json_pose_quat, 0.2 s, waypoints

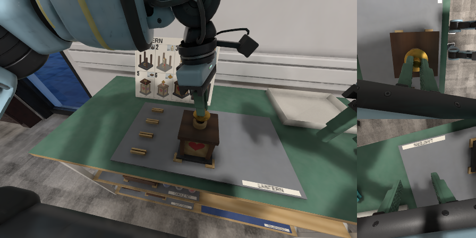R 406 -277 223, 0 0 -100, 1 100 0, 54. L 464 -7 203, -5 -21 -98, -96 27 0, 14. Base. Head 10 46. Camera 223 14 411, 68 12 -73, 17 -99 0
{"right": {"position": [0.406, -0.277, 0.223], "rotation": [0.000, -0.007, -1.000, 0.002], "gripper": 0.054}, "left": {"position": [0.464, -0.007, 0.203], "rotation": [0.085, 0.600, -0.793, 0.066], "gripper": 0.014}, "base": [0.000, 0.000, 0.000], "head": [0.173, 0.811]}

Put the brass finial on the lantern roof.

{"right": {"position": [0.406, -0.276, 0.223]}, "left": {"position": [0.463, -0.006, 0.198], "gripper": 0.000}}
